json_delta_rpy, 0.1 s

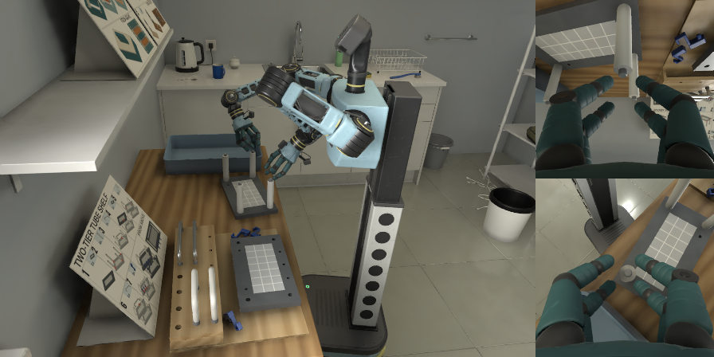R 426 -192 171, -49 37 -79, 58 81 2, 23, tips 18 -20 131, 19 19 131, -19 19 131, -19 -19 131. L 325 50 181, 62 11 -77, -18 98 0, 24, tips 19 20 131, 19 -20 131, -19 -21 131, -19 21 131. Base. Camera 247 1302 859, 6 -87 -49, -100 -9 2

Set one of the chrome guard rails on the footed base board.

{"right": {"position": {"x": 1.3, "y": -5.9, "z": 1.6}, "rotation": {"roll": -0.8, "pitch": -3.5, "yaw": 10.1}}, "left": {"position": {"x": 15.6, "y": 21.0, "z": 3.1}, "rotation": {"roll": -1.6, "pitch": 2.7, "yaw": 6.7}, "grip": 0.21}}
